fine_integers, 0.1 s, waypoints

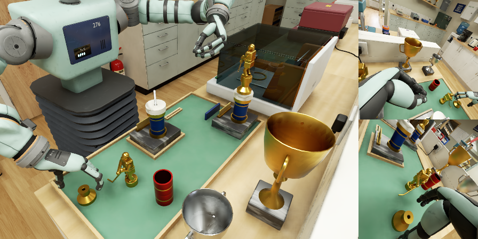R 451 -354 930, 0 0 -100, 80 59 0, 72, tips 13 -3 105, 18 81 106, 4 82 106. L 538 13 1143, -38 -79 -48, -91 24 33, 0, tips 12 -34 104, 18 -42 105, 3 -40 105. Camera 819 -492 1351, -45 66 -60, 83 56 -1
45146,-35429,92978,-14129,-28029,-58,7237,1262,-349,10470,1762,8142,10567,351,8153,10556,53804,1258,114281,14433,-15312,4519,0,1225,-3436,10400,1783,-4212,10528,331,-4035,10478

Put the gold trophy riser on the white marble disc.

45171,-35382,92705,-14183,-27968,-89,7083,1265,-96,10471,1759,7939,10568,354,7913,10556,53769,1338,114227,14425,-15308,4524,0,1284,-3796,10287,1747,-3924,10426,337,-3979,10447
